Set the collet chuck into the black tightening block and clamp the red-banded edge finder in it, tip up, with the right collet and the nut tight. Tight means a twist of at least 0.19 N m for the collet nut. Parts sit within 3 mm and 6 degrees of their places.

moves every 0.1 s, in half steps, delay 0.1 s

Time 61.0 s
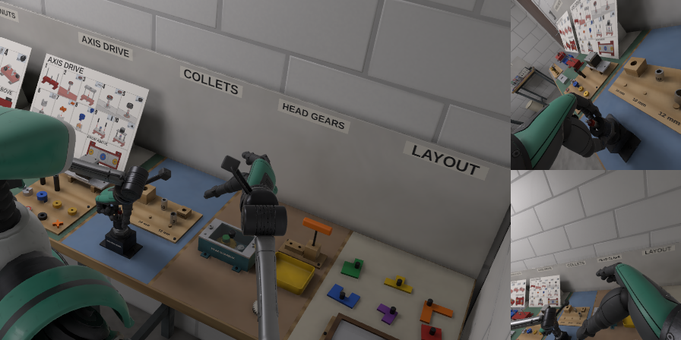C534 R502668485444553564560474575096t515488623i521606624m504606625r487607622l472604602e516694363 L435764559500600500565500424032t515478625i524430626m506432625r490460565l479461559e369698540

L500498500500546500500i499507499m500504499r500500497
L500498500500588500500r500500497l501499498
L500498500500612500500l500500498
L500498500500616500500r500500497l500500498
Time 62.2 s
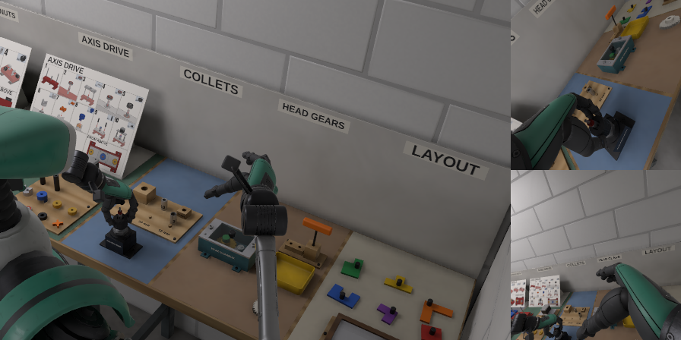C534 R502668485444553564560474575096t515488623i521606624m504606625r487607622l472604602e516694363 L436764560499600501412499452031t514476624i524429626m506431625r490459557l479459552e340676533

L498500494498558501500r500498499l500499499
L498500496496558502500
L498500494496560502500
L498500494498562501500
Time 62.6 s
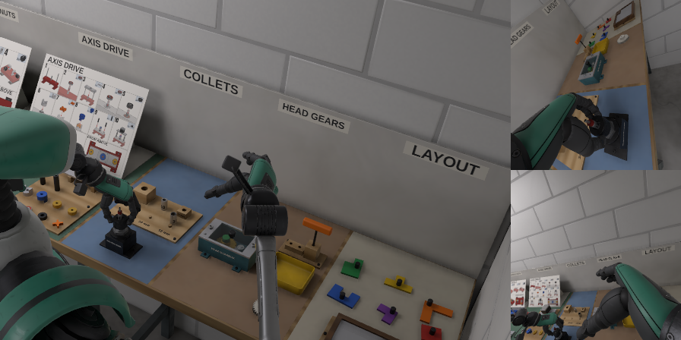C534 R503668485444553564560474575096t515488623i521606624m504606625r487607622l472604602e516694363 L436764560500600501400500492031t514476624i524429626m506431625r490457556l478458551e341677534

L498500494496578502500
L496500495497598503500e555532526
L498500494497612503500
L498498494497618503500
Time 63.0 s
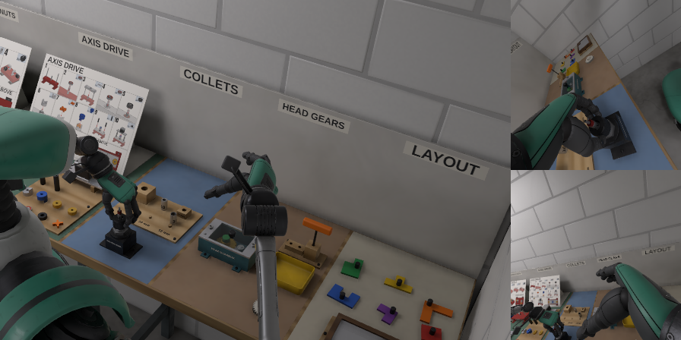C534 R502668485444553564560474575096t515488623i521606624m504606625r487607622l472604602e516694363 L436764560500600501411499545031t513476624i524430626m506431625r490457556l478458551e347682537

L496500495497618503500t503488498
L496500495497618503500t504488498
L494498496499618503500t505486498
L495498498500616504500t505486497
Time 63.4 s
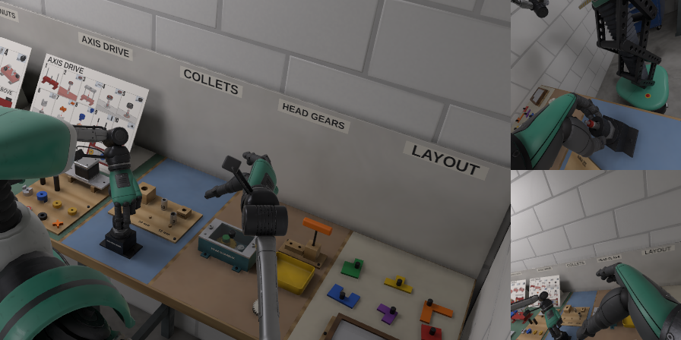C534 R503668485444553564560474575096t515488623i521606624m504606625r487607622l472604602e516694363 L436764559501600501474500597031t513478624i524431626m506432625r490457556l478458551e366690542

L496500500500616504500i499508498m500505498e580504504
L496500500500614504500t504485497
L496498500499584503500
L497498499501538502500t503486497i499507498m500504499
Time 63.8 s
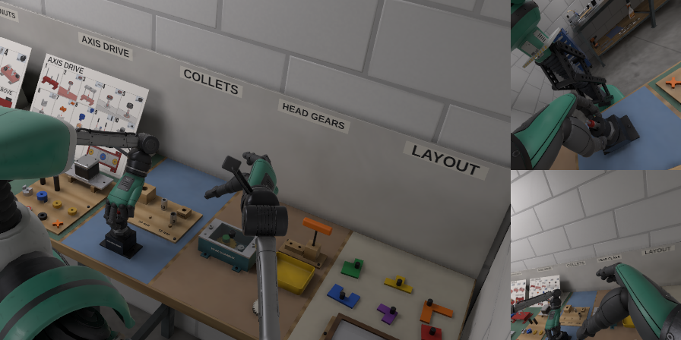C534 R503668485444552564560474575096t515488623i521606624m504606625r487607622l472604602e516694363 L436764559500600500554500584031t514478625i524432626m506433625r490457556l478458551e382692543

Lt502485497
L496498502500500500500i499508498
hold
Lt503485497
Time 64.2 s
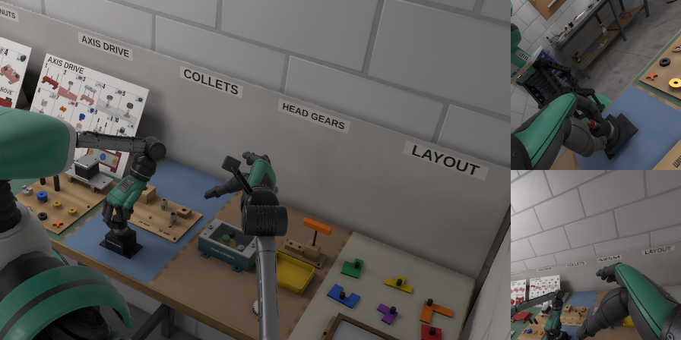C534 R502668485444552564560474575096t515488623i521606624m504606625r487607622l472604602e515694363 L436764559500600500568500573031t514478625i524431626m506433625r490457556l478458551e383692543

L500500500500500500500
hold
hold
hold
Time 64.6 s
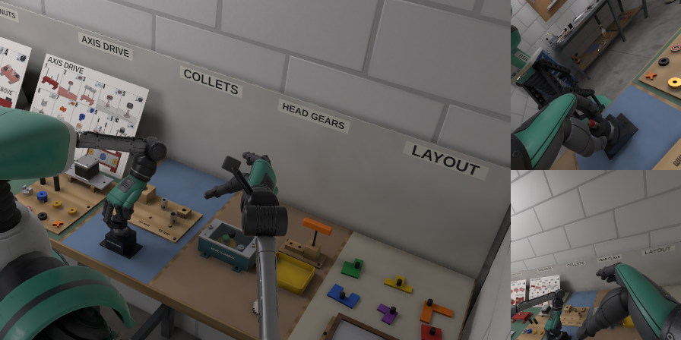C534 R502668485444552564560474575096t515488623i521606624m504606625r487607622l472604602e515694363 L436764559500600500569500573031t515478625i524431626m506433625r490457556l478458551e384692543

hold
L497498499500494500500t501492499i499504499m500502499
L496498500500482500500t500501500i500501500m500501500
L497500499500444500500i500499500m500499500
L497500499502408499500t501501500i500498500m500498500
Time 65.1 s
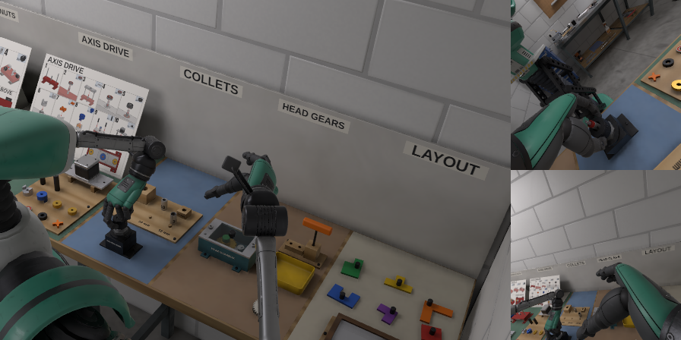C534 R502668485444552564560474575096t515488623i521606624m504606625r487607622l472604602e515694363 L436764559500600500562500578033t513480625i524431626m506432625r490457556l478458551e383692543

L498498501502386499500t502501500i500497500m500497500
L500498500499382498500t501501500i500496500m500497500e422488497
L500498500499380498500t501504500i500494500m500494500r500501504l500502503
L502498499501380497500t500502500l500501503
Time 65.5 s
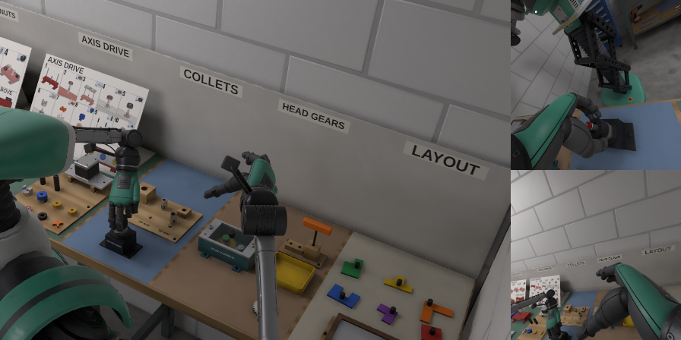C534 R502668485444553564560474575096t515488623i521606624m504606625r487607622l472604602e516694363 L435764559499600501490499599039t515482625i524428626m506428625r490457556l478458551e372692543

L502496499500382496500t500500499r500502507l501502506
L502496499500382496500r500500504l501501503
L503496501500384496500t500499500r500499503
L503496501500390496500r500500502l500500502
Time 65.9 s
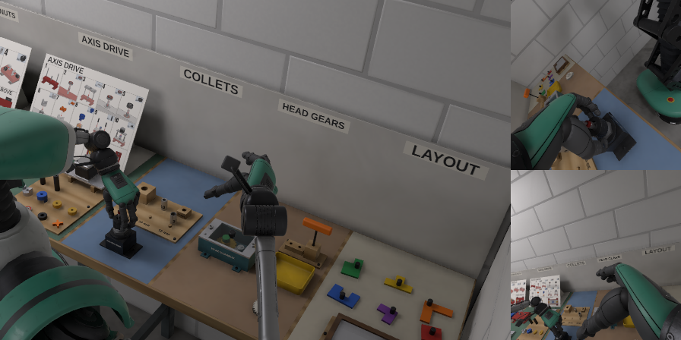C534 R502668485444552564560473575096t515488623i521606624m504606625r487607622l472604602e516694363 L435764559498600501420498560044t515483624i524424626m506424625r490459562l479460556e353686539

L502496499498406496500
L502496499498422496500
L504496498501434497500r500501501l500500502
L502498499501438497500r500501501
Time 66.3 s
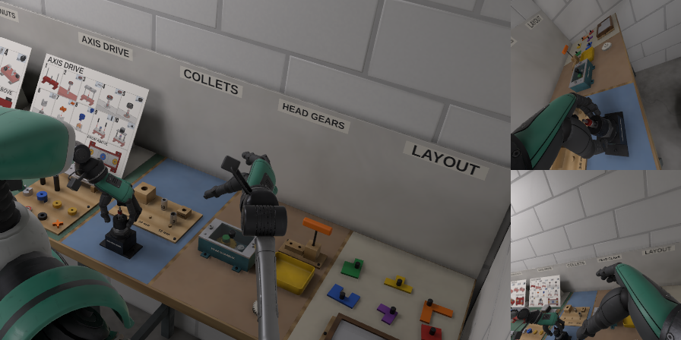C534 R502668485444552564560473575096t515488623i521606624m504606625r487607622l472604602e516694363 L435764559499600500400499501044t515483625i524424626m506424625r490459564l478460558e342679535

L502498499501440497500r500501501
L500498500499440498500r500500501l501501501
L502498499499440498500r500500501
L500500500500438500500
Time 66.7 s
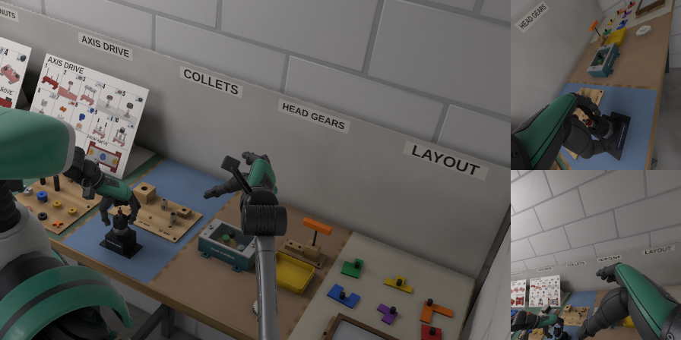C534 R502668485444553564560473575096t515488623i521606624m504606625r487607622l472604602e516694363 L435764559499600499409499460044t515483625i524424626m506424625r490460565l479461560e340676533

L503500501502424499500
L503498501502410499500
L503498501502398499500
L501498502502390499500e561550526
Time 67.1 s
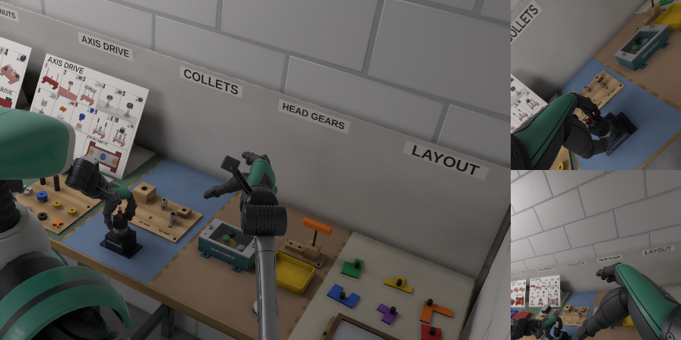C534 R502668485444553564560473575096t515488623i521606624m504606625r487607622l472604602e516694363 L435764559500600499444499417044t515483625i524424626m506424625r490460566l479461560e342679534

L501498502502386499500
L501498502502386499500
L499502498501416502500
L501502497499460503500
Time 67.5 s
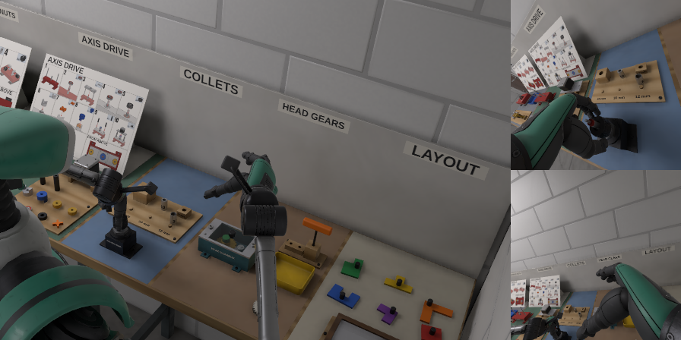C534 R502668485444553564560473575096t515488623i521606624m504606625r487607622l472604602e515694363 L435764559501600501520500402044t515483625i524424626m506424625r490460566l479461560e356690539

L499500498
hold
hold
L500500500
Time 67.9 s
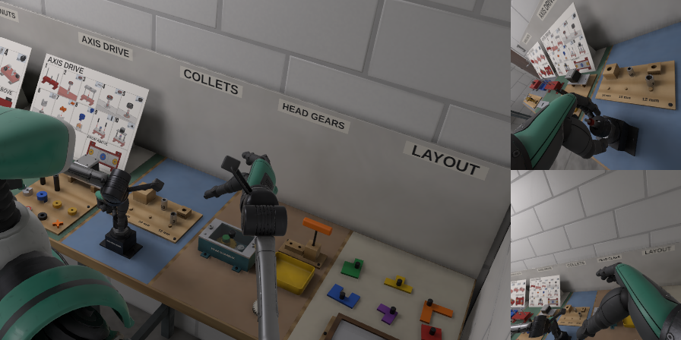C534 R502668485444553564560473575096t515488623i521606624m504606625r487607622l472604602e515694363 L435764559500600500529500404044t515483625i524424626m506424625r490460566l479461560e360693540

hold
L503502501
hold
hold
hold
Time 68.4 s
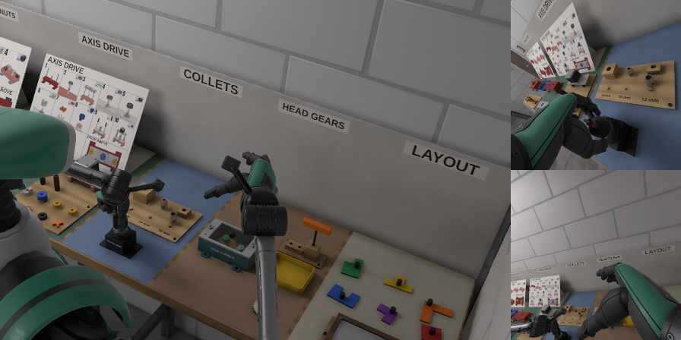C534 R502668485444553564560473575096t515488623i521606624m504606625r487607622l472604602e515694363 L436764559500600500529500404044t515483625i524424626m506424625r490460566l479461560e360693540

Lt500495500i500505500m500504500
Lt500494500i500506500m500505500
Li500507500m500505500
Lt500495500i500507500m500505500
Lt500500499i500502500m500505500
Li499501499m500505500
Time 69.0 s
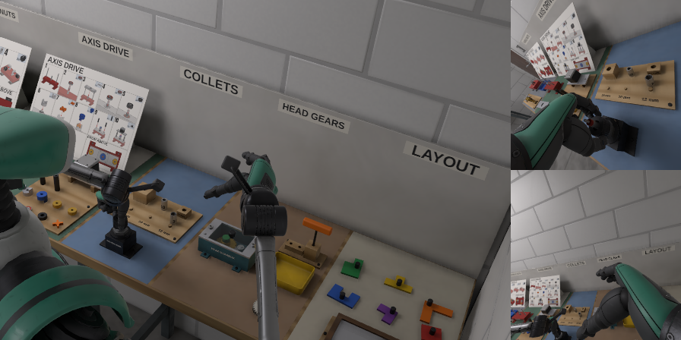C534 R502668485444553564560473575096t515488623i521606624m504606625r487607622l472604602e515694363 L436764559500600500529500404033t515478625i525429626m506430626r490460566l479461560e360693540

L499500498t501494499i499505499m500502499l500500499
Lt501488498i499508498m500503498r500500498l500500498
L499500498500514500500r500500497l501500497
L500500500500554500500
L500498500500594500500r500500497l501500497
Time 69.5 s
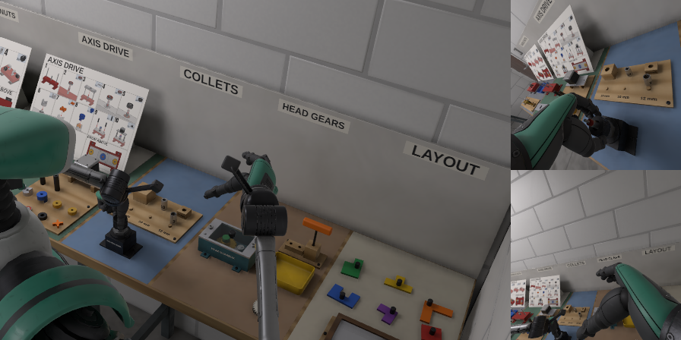C534 R502668485444552564560474575096t515488623i521606624m504606625r487607622l472604602e515694363 L436764559500600500521500402032t515477624i524430626m506431625r490460564l479461558e359693540

L499498498500614500500t501489498i499508499m500504499r500500497
L499500498500616500500t501488498m500505499l500500497
L499500498498608501500t501487497i499510498m500506498r500500497
L498500496498600501500l500500498
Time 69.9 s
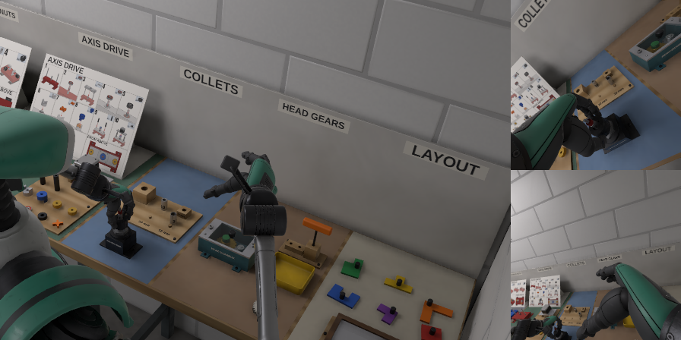C534 R502668485444553564560473575096t515488623i521606624m504606625r487607622l472604602e515694363 L435764559499600500446500416032t515476624i524429626m506430625r490460561l479461555e345682536

L498500496498586501500r500499497l500499498
L498500496499570498500
L498500496499560498500
L497500497498558501500r499499499l500499499
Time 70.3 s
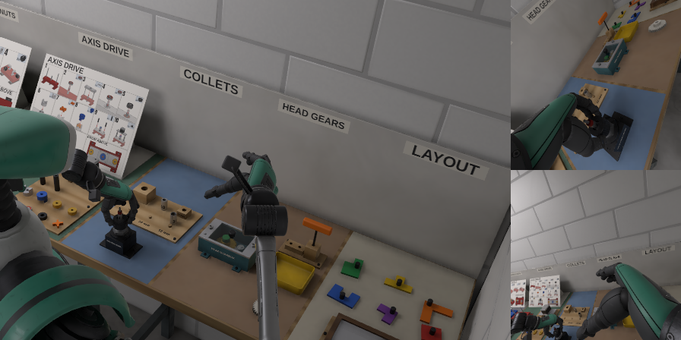C534 R502668485444553564560474575096t515488623i521606624m504606625r487607622l472604602e515694363 L436764559499600501409500459031t514476624i524429626m506430625r491459558l479460552e340676533

L497500499498560501500
L499500498498560501500
L498500496498560501500r500499499l500499499
L497500497498566501500
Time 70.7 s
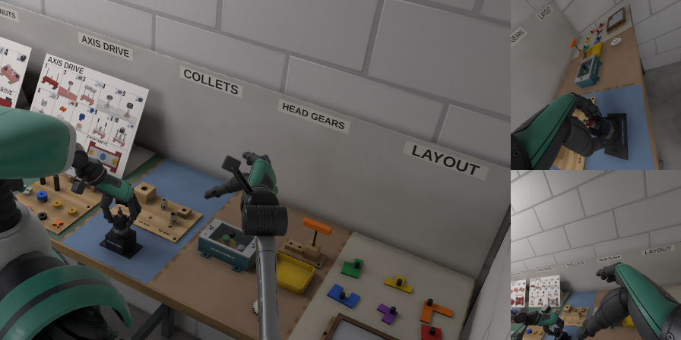C534 R502668485444552564560474575096t515488623i521606624m504606625r487607622l472604602e515694363 L436764560500600501400500500031t514476624i524429626m506430625r490459557l478459552e341678534

L497500497498584501500
L498500496499604503500e562540528
L498500496497616503500
L498500496497618503500
